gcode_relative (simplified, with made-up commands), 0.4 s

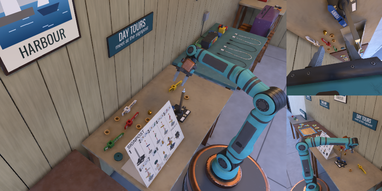R 568 -59 247, 8 57 -82, -99 16 1, 60. Base. Camera 93 990 1203, 42 -58 -70, -79 -61 2

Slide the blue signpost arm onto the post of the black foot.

G91 G1 X10.6 Y30.4 Z-35.2 A-19.1 B3.8 C-15.5 S59.5
